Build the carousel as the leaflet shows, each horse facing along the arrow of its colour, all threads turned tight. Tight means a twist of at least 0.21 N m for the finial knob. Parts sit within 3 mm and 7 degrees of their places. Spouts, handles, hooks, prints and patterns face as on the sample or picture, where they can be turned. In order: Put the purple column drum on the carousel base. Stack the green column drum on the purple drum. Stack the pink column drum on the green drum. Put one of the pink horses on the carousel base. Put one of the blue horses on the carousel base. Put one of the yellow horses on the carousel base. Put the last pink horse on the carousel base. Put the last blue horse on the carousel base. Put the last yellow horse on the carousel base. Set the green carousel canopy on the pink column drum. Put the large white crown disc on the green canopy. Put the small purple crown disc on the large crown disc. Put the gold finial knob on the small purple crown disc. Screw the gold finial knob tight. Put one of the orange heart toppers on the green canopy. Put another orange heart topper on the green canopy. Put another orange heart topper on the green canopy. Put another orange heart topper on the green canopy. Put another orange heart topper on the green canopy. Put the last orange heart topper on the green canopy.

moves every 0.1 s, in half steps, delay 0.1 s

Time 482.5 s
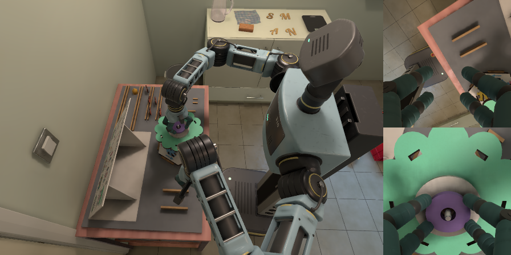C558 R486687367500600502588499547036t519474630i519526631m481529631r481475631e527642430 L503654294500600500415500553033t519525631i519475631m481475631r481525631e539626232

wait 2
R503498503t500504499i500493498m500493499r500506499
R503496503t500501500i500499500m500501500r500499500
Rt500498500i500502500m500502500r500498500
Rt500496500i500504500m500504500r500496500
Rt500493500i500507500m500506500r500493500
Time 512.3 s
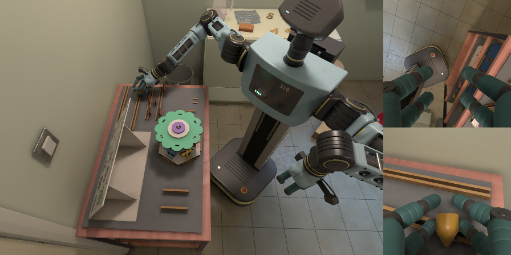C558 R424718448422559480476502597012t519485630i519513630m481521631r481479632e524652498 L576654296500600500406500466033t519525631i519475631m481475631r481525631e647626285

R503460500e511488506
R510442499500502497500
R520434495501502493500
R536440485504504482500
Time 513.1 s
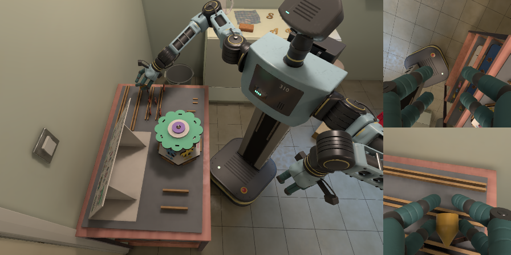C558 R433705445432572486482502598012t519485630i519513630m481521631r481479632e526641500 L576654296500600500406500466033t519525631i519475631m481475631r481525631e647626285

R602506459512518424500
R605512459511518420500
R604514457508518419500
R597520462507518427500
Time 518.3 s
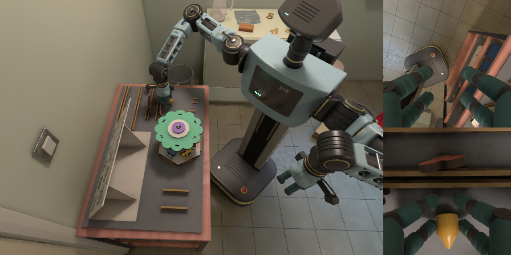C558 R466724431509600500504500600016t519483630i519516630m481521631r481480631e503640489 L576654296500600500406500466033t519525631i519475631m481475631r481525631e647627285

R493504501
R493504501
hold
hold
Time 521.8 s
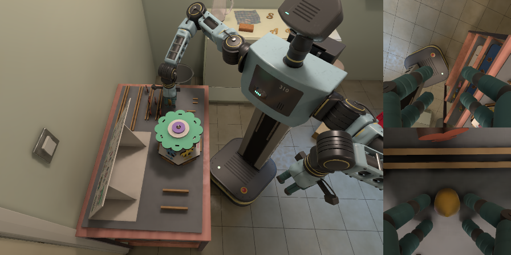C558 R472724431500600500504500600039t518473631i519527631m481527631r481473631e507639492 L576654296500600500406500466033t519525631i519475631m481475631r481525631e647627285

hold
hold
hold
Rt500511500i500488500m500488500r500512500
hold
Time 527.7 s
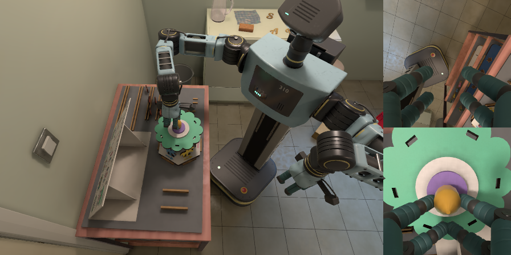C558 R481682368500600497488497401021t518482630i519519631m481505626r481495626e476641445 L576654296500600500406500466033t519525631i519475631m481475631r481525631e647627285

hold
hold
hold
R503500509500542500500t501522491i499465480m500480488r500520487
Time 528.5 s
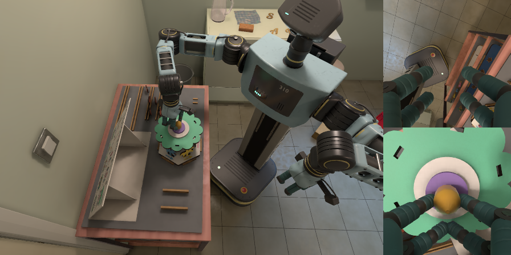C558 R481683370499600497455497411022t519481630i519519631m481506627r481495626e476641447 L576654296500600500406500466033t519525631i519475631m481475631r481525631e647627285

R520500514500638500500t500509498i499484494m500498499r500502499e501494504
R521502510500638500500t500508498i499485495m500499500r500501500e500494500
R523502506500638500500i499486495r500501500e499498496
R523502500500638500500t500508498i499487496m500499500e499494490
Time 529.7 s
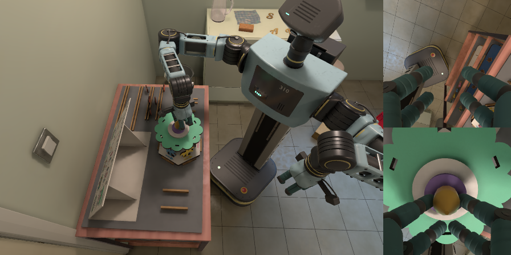C558 R490683369499600502463497593023t518480631i519519631m481509628r481492628e476640442 L577654296500600500406500466033t519525631i519475631m481475631r481525631e647627285

R496500479500638500500t501504499i499495499m500504501r500496501e497496480
R493500482500638500500t500503499i500496499m500505501r500496501e499494482
R489500483500638500500e499494484
R486500486500638500500t500504499i500493498m500501500r500499500e500492489
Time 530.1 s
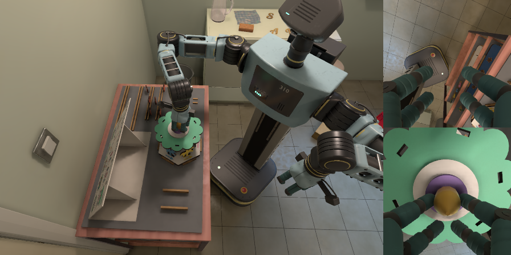C558 R490684366500600503538497593024t519480631i519520631m481513629r481488629e475640439 L576654295500600500406500466033t519525631i519475631m481475631r481525631e647627285

R483500488500638500500t500506498i500491497m500497499r500503499
R480500491500638500500t500508498i500488496m500494498r500506498
R479500496500638500500m500494498
R477500500499638501500
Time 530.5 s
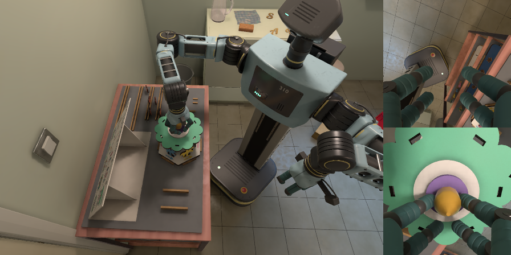C558 R487684363502600502591497540024t518480631i519520631m481512629r481489629e475639437 L576654296500600500406500466033t519525631i519475631m481475631r481525631e647628285

R479500504499638501500t500506498m500499500r500501500
R480500508500638500500t500504499i500490498m500502501r500498501
R481500513500638500500t500503499i500492498m500504502r500496502
R483500514500636500500i500494499m500505502r500495502
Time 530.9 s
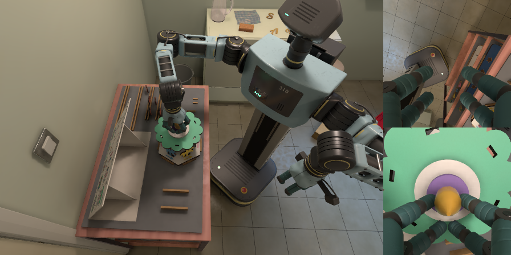C558 R484684363503600500594497465024t518481631i519521631m481509628r481492628e475639439 L576654296500600500406500466033t519525631i519475631m481475631r481525631e646628285

R486500517500626500500t500502500m500505502r500495502e503492520
R491500514500592500500i500495499m500504501r500496501e501496516
Re501494510
hold
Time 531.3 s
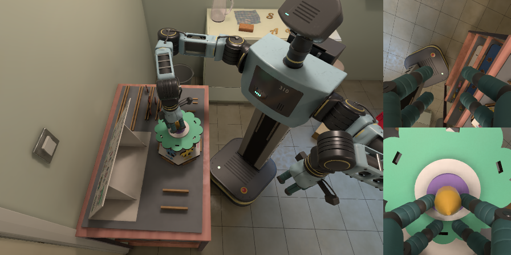C558 R482684365502600498550497413025t518480631i519521632m481514630r481487630e476638442 L576654296500600500406500466033t519525631i519475631m481475631r481525631e647627285

Rt500502499i500495499m500502500r500499500
Rr500499500
Rm500501500
Rt500501500i500498499
Rt500500501i500499500m500499500r500501500
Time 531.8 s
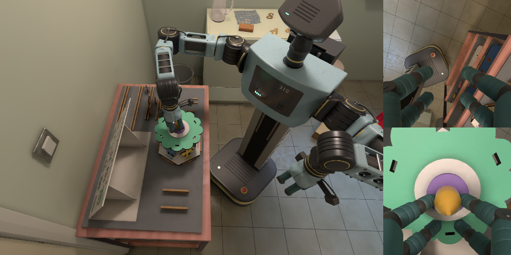C558 R481684366502600498542497409026t518480632i519522632m481516630r481485630e476638443 L576654296500600500406500466033t519525631i519475631m481475631r481525631e647627285

R500498503t500498500i500502500m500501500r500498500
Rt500496500i500504500m500504500r500496500
R501498499499484501500t500492499i500508499m500509500r500490500
R506498494499452501500t500495500m500509501
R510500490500416503500i500502500r500493501
R516498487501384501500i500499500
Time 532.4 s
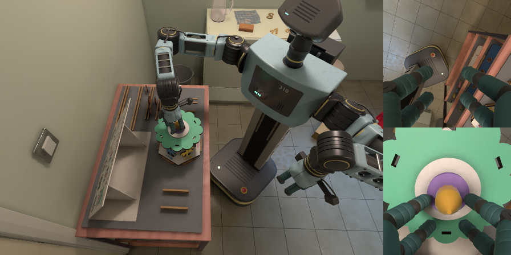C558 R482684365502600498554497416039t518473631i519529631m481524631r481477631e476638443 L576654296500600500406500466033t519525631i519475631m481475631r481525631e647627285

R520498486501364501500r500498500
R523498489500354503500m500501500
R526498495500350503500r500499500
R525496500500348503500e499498493
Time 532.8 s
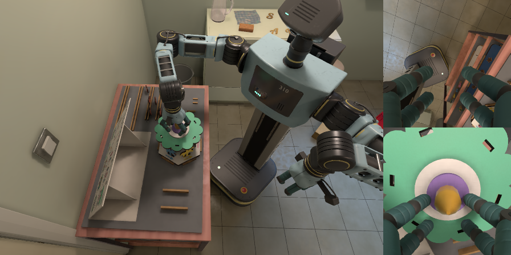C558 R484684363502600500597498474038t518473632i519527631m481526631r481474631e475639439 L576654296500600500406500466033t519525631i519475631m481475631r481525631e647627285

R525496506500348503500e500496494
R524496510499348501500e500500503
R520498514499348501500e500502511
R517498517499348501500
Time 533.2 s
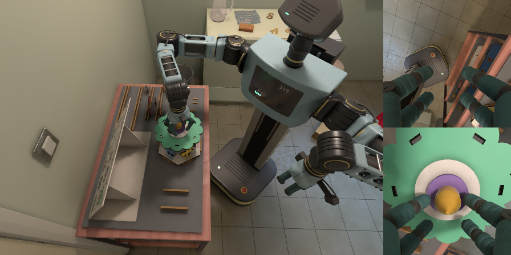C558 R488683363500600500583500556038t518473632i519527631m481526631r481474631e475639438 L576654296500600500406500466033t519525631i519475631m481475631r481525631e647627285

R512500521499348501500
R510500524500348500500
R505500526501348501500
R500498525501348501500
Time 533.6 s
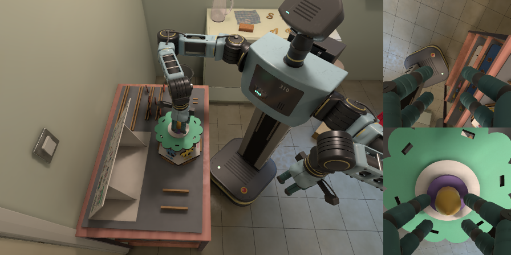C558 R490683367500600500513500599038t518473632i519527631m481526631r481474631e475639441 L576654296500600500406500466033t519525631i519475631m481475631r481525631e647626285

R493498524500348500500
R488498522500348500500
R486500520500348500500e503498520 Le497500500
R484500515501348501500
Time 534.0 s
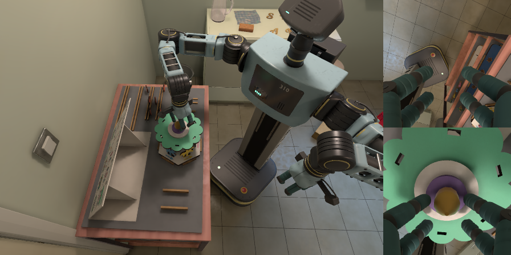C558 R489683370500600500434500576038t518473632i519527631m481526631r481474631e476640444 L576654296500600500406500466033t519525631i519475631m481475631r481525631e647627285

R480500511501348501500
R479498507500348500500
R477498503500348500500
R477498497500348500500
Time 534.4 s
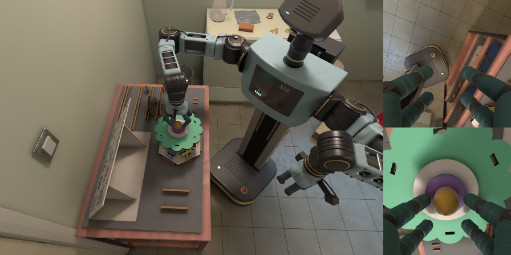C558 R486683372500600500400500501038t518473632i519527631m481526631r481474631e476640447 L576654296500600500406500466033t519525631i519475631m481475631r481525631e647627285

R480500491500348500500
R483500488500348500500e497498486 Le497500500
R487500484500356500500
R492498486499370501500
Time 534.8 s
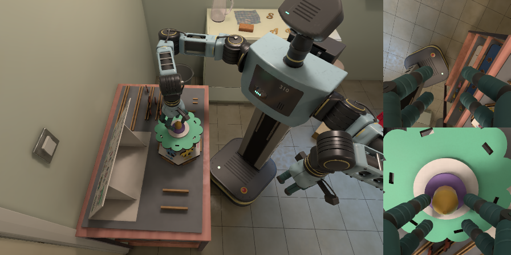C558 R482683370500600500433500426038t518473632i519527631m481526631r481474631e476641446 L576654296500600500406500466033t519525631i519475631m481475631r481525631e647627285

R494498489499400501500
R499498493499440501500
R500500497
R500500500501490501500
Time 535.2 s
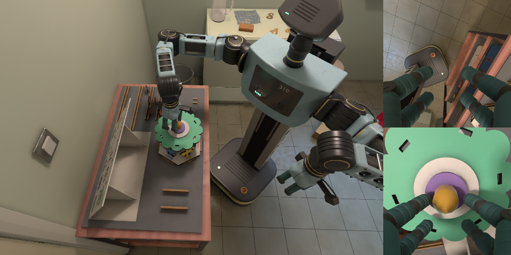C558 R481683368500600499479499402038t518473632i519527631m481526631r481474631e476641444 L576654296500600500406500466033t519525631i519475631m481475631r481525631e647627285

hold
hold
hold
R503500503t500506500i500495500m500495500r500505500
hold
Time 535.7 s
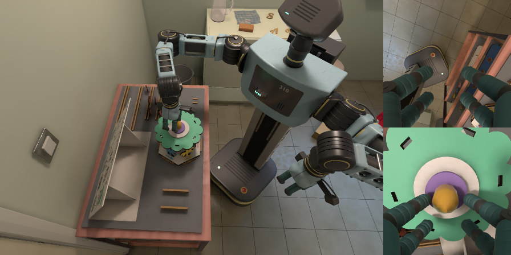C558 R481683368500600500481500402038t518473632i519527631m481526631r481474631e476641443 L576654296500600500406500466033t519525631i519475631m481475631r481525631e647627285

Rt500506500i500495500m500495500r500505500
R501502504499508499500t500502500i500495500m500495500r500505500
R503500509499542499500t500502499i500499500m500499500r500501500
R507500513500584500500t500507498i500492498m500492498r500508498
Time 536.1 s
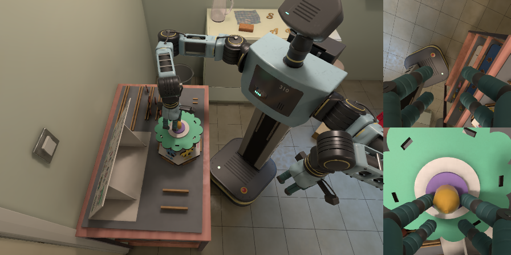C558 R481683368500600500480500402027t518478632i519522631m481521631r481479631e476641444 L576654296500600500406500466033t519525631i519475631m481475631r481525631e647627285

R510500516500616500500t500512495i500484494m500485494r500515494
R514500517500630500500t500517493i500477490m500478490r500522490
R517498514500636500500t501516494i500480492m500484493r500516493e501494513 Le500500500
R520498512500638500500i500480492m500491496r500509496e501494510
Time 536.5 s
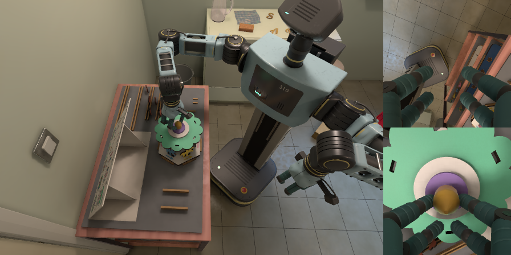C558 R482684371500600500433500426023t518480631i519519630m481508627r481491627e476642446 L576654296500600500406500466033t519525631i519475631m481475631r481525631e647627285

R521498507500638500500t501514496i500482493m500495499r500505499e501492504
R523498503497638500500t500513496i500483494m500497499r500503499
R523498497499638501500i500484494m500498499r500502499
R523498495500638500500t500511497i500486496m500499500r500501500
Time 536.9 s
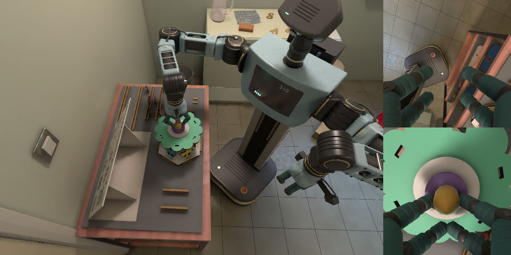C558 R485684372500600500400500493023t519480631i519519630m481506626r481494626e476641447 L576654296500600500406500466033t519525631i519475631m481475631r481525631e647627285

R521498490500638500500t500510497i500487496m500501500r500499500
R519498487499638499500i500488497m500501501r500499501
R516498485497638500500t500508498i500489497m500502501r500498501
R512500483499638501500i500490497m500503501r500497501e497492480
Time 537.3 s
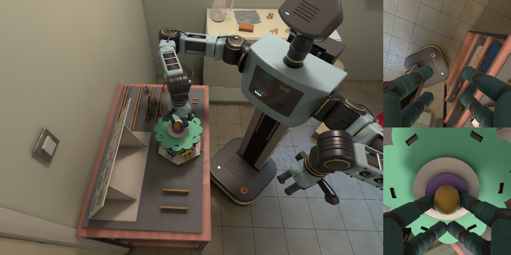C558 R489684371500600500423500564023t518481631i519520631m481507627r481492627e476641445 L576654296500600500406500466033t519525631i519475631m481475631r481525631e647627285

R509498480500638500500t501507498i500491497m500503501r500497501
R504500479500638500500t501506498i500492497m500504501r500497501
R499498479499638499500r500497501
R495500480499638501500i500492498
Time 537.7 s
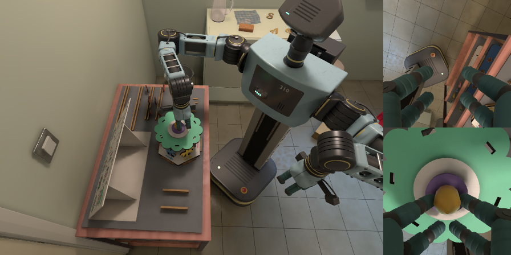C558 R490684368500600500489500599024t518481631i519521631m481510628r481490628e476640442 L576654296500600500406500466033t519525631i519475631m481475631r481525631e647626285

R490498482499638501500t500507498i500489497m500499500r500501500
R487498484500638500500t500508498i500487496m500496499r500503499e499494484
R485498487500638500500t500509497i500486495r500505498e499492490
R482500490500638500500r500503499
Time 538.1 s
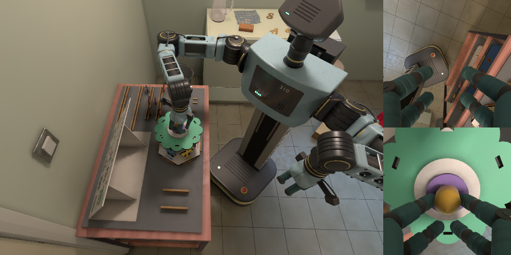C558 R489684364500600500561500579024t518481631i519521631m481511628r481489628e475640439 L576654295500600500406500466033t519525631i519475631m481475631r481525631e647626285

R480498494499638501500t500508498i500489497m500499500r500501500
R479498498499638501500t500507498i500490497m500502501r500498501
R480498503499638501500t500506498i500491497m500503501r500496501
R480500505500638500500t500505498i500492497m500504501r500496501
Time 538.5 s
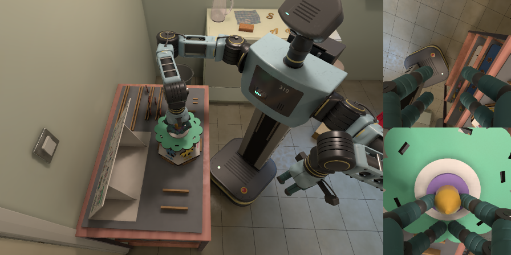C558 R486684362500600500599500514024t518481631i519521631m481508628r481491628e475639438 L576654296500600500406500466033t519525631i519475631m481475631r481525631e647626285

R482500510500638500500t500505499i500493498m500504501r500496501
R483498514500636500500m500502501r500498501e501492513
R487498515500626500500t500508498i500488497m500497499r500503499
R490500515500612500500t500509497i500487496m500495498r500505498
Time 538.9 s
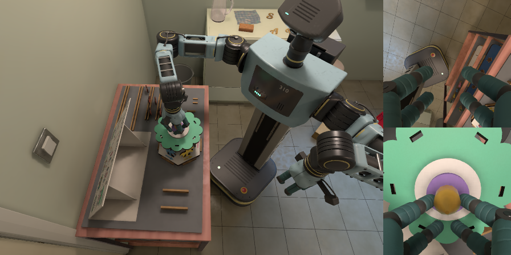C558 R483684363500600500581500442024t518480631i519521631m481512629r481487629e475639439 L576654296500600500406500466033t519525631i519475631m481475631r481525631e647626285

R494498511499576501500m500496498r500504498
R499498507499542501500t501507498i500490497m500499500r500501500
Rt501506498i500491497m500502501r500498501
Ri500492498m500503502r500497502
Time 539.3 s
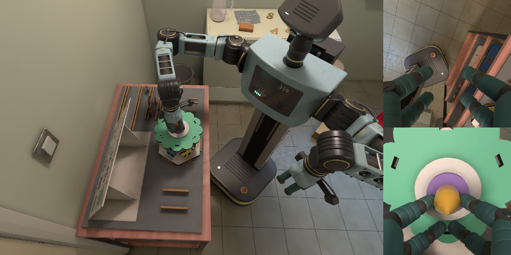C558 R481684365500600500544500410024t518481631i519520631m481509627r481491627e476638441 L576654296500600500406500466033t519525631i519475631m481475631r481525631e647626285

Rt500505498m500504501r500496501
Ri500493498r500497501
Rt500503499i500496499m500501500r500499500
Rt500501500i500499500m500498499r500502499
Rt500498500i500502500m500500499r500500499
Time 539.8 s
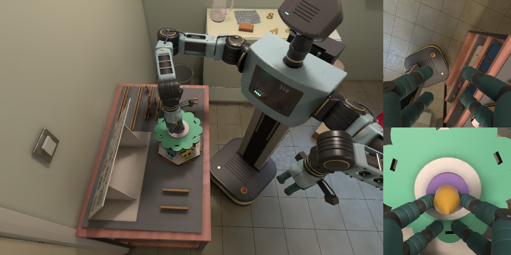C558 R481684365499600500542500409025t518480631i519521631m481512629r481488628e476638441 L576654296500600500406500466033t519525631i519475631m481475631r481525631e647626285

Rt500496500i500504500m500503500r500497500
R504498499500484500500t500493500i500508500m500511501r500490501
R507498496500452500500t500493500i500506500m500512502r500488502
R511500492500416500500t500497500i500502500m500511502r500489502
R514500489500384500500r500493502
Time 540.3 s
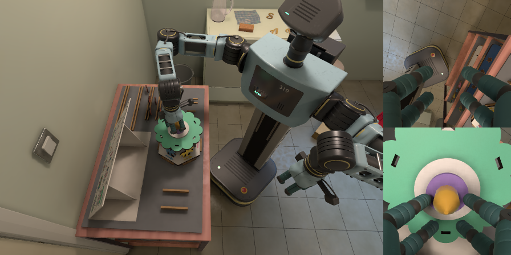C558 R482684365499600500554500416039t518473631i519527631m481521629r481480629e476638441 L576654296500600500406500466033t519525631i519475631m481475631r481525631e647626285

R519498487500364500500m500504501r500496501
R521498490500354500500t500501500
R524498496501350499500
R525498500500348500500r500499500e500496492
